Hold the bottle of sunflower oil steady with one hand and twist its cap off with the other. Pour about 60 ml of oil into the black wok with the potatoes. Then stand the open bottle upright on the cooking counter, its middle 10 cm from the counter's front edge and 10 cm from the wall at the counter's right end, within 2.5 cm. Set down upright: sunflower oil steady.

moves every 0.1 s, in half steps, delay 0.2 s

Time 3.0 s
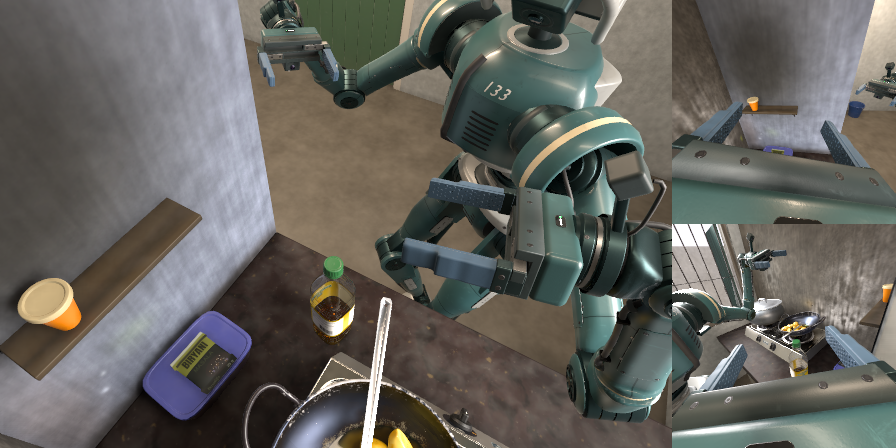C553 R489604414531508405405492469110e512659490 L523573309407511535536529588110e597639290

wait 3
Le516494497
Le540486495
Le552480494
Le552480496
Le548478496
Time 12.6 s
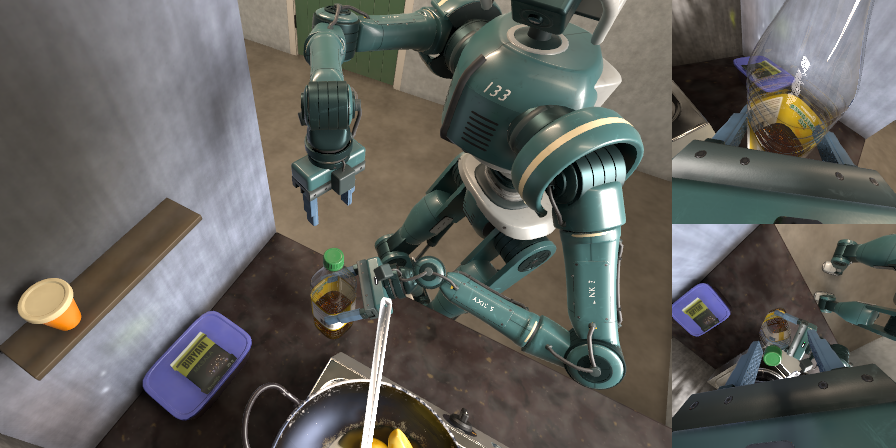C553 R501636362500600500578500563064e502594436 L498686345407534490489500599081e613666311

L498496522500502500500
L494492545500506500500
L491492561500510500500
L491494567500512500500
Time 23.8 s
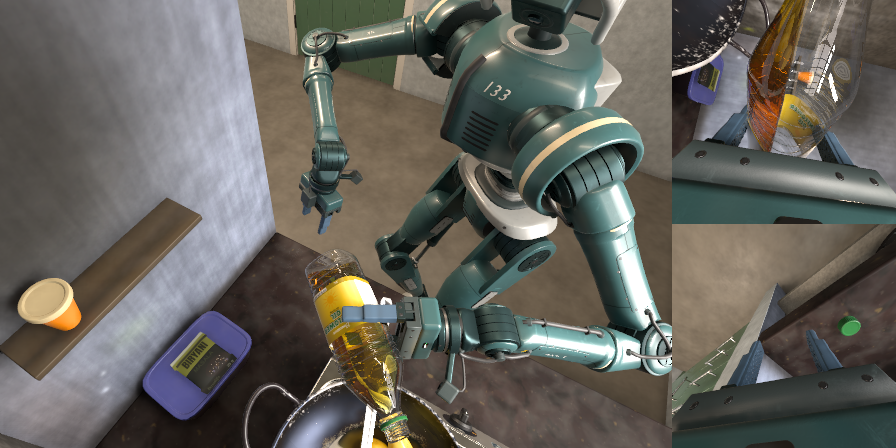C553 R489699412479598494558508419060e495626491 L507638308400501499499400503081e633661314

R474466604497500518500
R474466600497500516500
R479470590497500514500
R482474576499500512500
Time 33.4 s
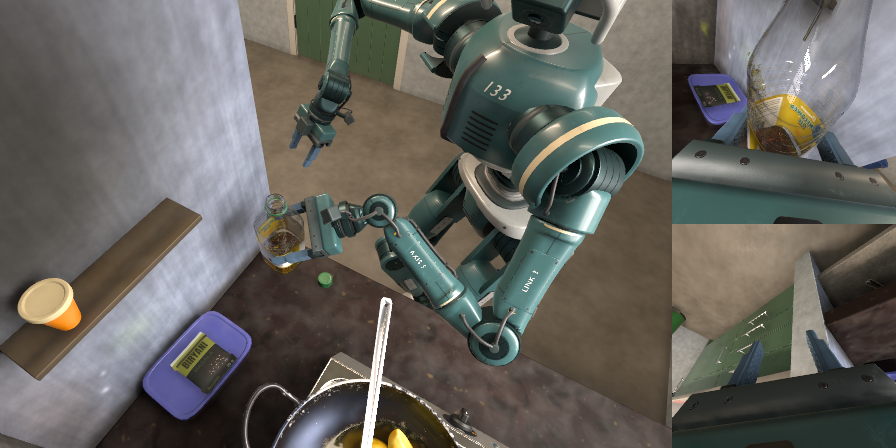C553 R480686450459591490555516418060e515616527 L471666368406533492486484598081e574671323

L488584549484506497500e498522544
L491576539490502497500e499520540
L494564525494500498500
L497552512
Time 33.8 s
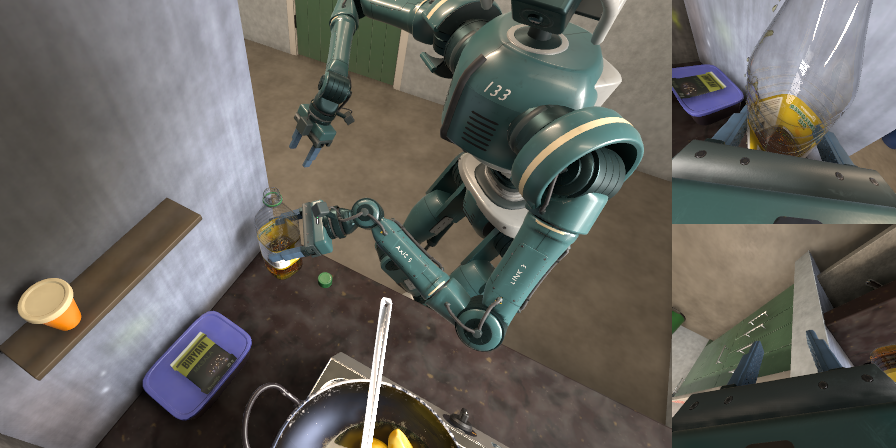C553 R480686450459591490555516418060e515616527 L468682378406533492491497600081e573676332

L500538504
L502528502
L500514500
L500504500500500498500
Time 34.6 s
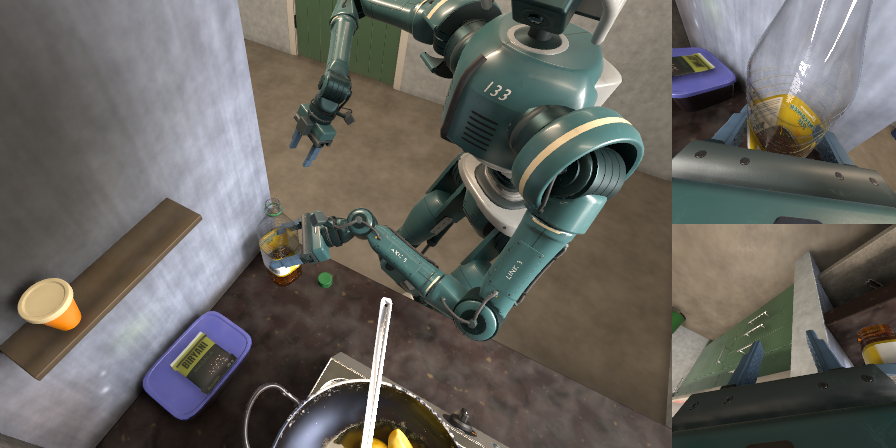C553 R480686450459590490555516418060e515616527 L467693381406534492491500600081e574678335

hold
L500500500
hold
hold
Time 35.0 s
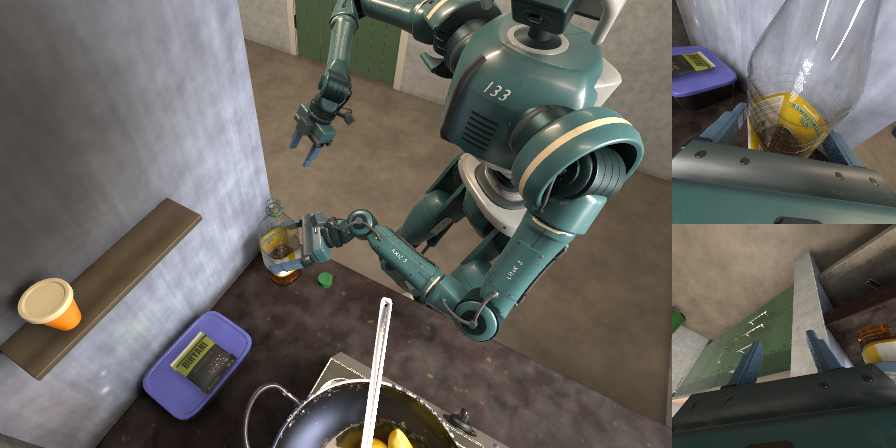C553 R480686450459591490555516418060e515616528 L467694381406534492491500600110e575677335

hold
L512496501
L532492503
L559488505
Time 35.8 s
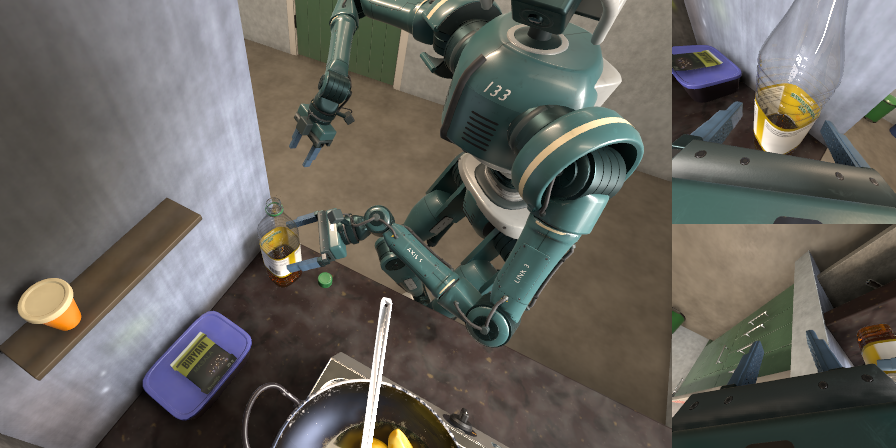C553 R480686450459590490555516418060e515616528 L484689382406534492491500600110e585679331

L559440505
L542450503
L530464504
L518480503
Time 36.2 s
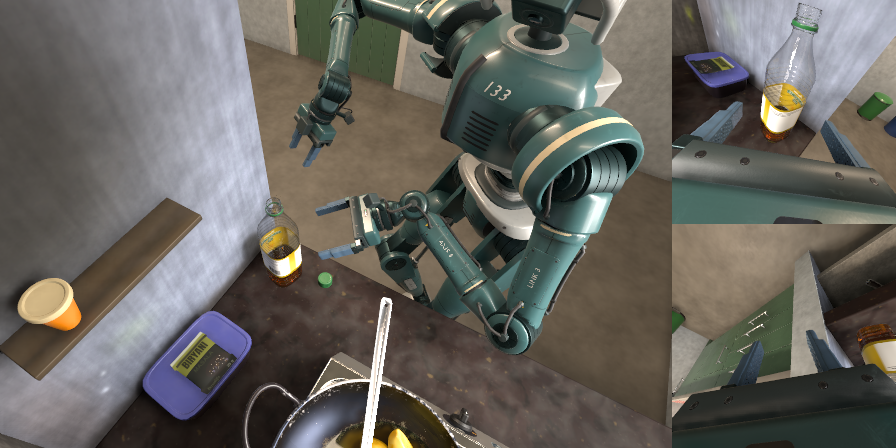C553 R480686450459590490555516418060e515616528 L497678384406534492491500600110e590679329

L506492502
hold
hold
hold
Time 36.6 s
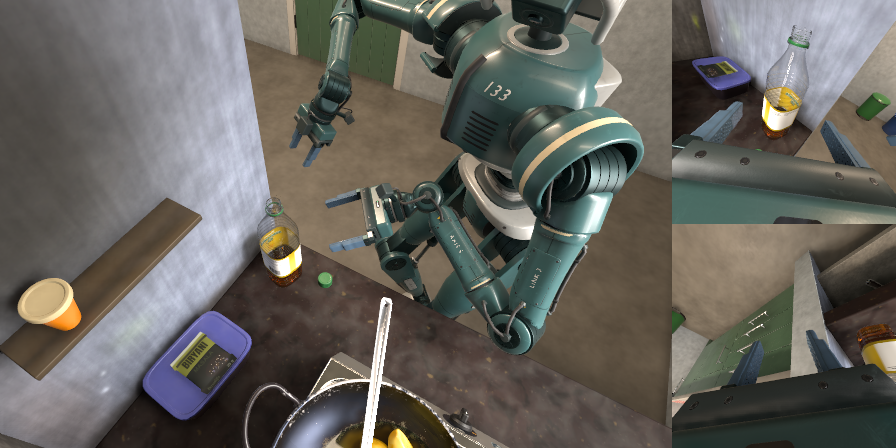C553 R480686450459591490555516418060e515616528 L500674384406534492491500600110e591679329

hold
hold
hold
hold
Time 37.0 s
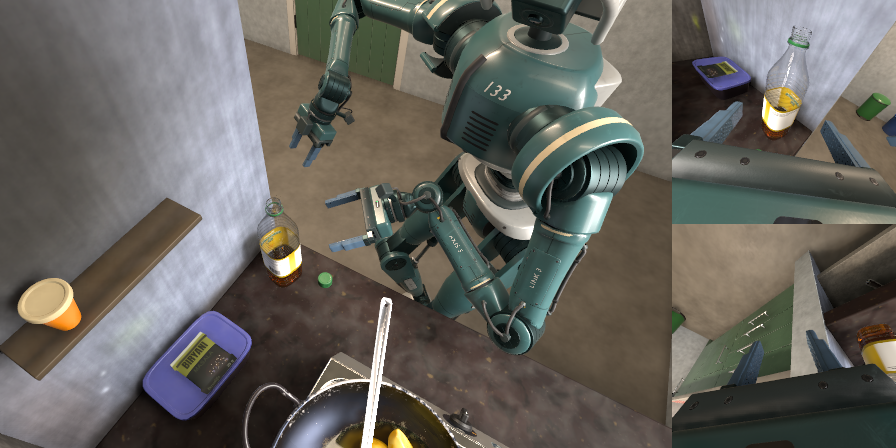C553 R480686450459591490555516418060e515616528 L500674384406534491491500600110e591679329

hold
hold
hold
hold
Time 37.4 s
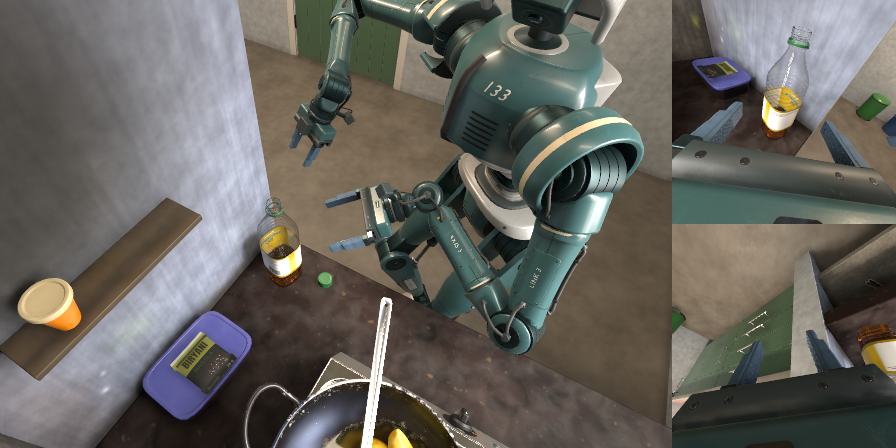C553 R480686450459590490555516418060e515616528 L500674384406534491491500600110e591679329

hold
hold
hold
hold
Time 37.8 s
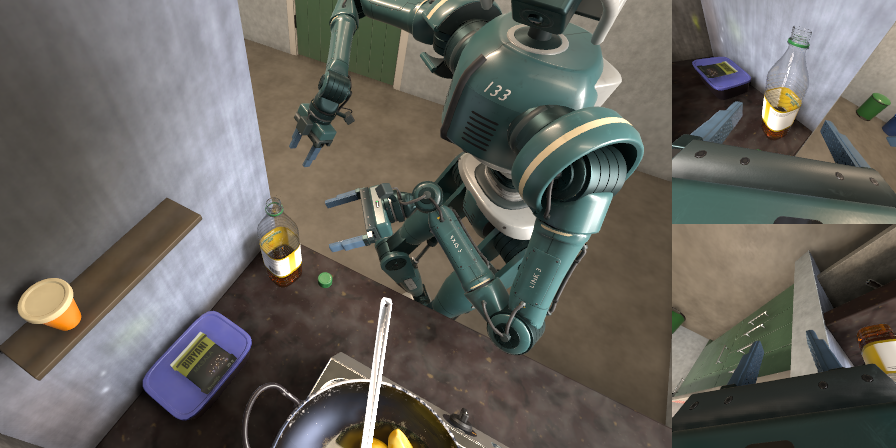C553 R480686450459590490555516418060e515616528 L500674384406534491491500600110e591679329

hold
hold
hold
hold
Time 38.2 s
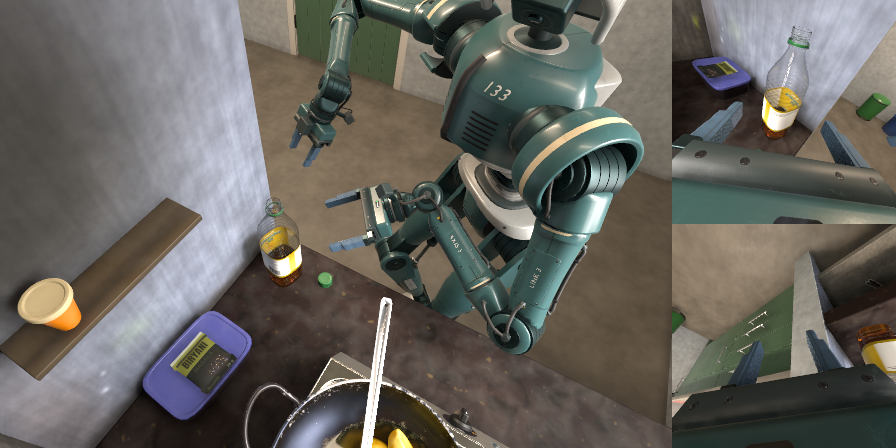C553 R480686450459590490555516418060e515616528 L500674384406534491491500600110e591679329

done
